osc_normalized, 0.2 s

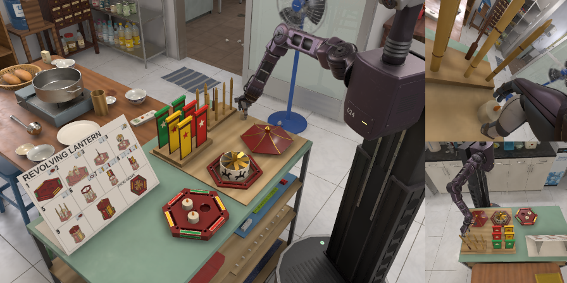R 181 -619 44, 0 0 -100, -17 -99 0, 51, tips 12 8 105, 20 73 106, 6 70 105, -8 34 55, -18 33 50. Base. Camera 894 700 1049, -30 -72 -62, -92 39 0

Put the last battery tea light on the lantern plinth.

[-0.002, 0.000, -0.018, 0.000, 0.000, 0.000, -0.08, 0.000, 0.020, 0.000, 0.000, -0.022, 0.000, 0.000, -0.020, 0.000, 0.000, 0.000, 0.000, 0.000, 0.000, 0.000, 0.000, 0.000, 0.000]
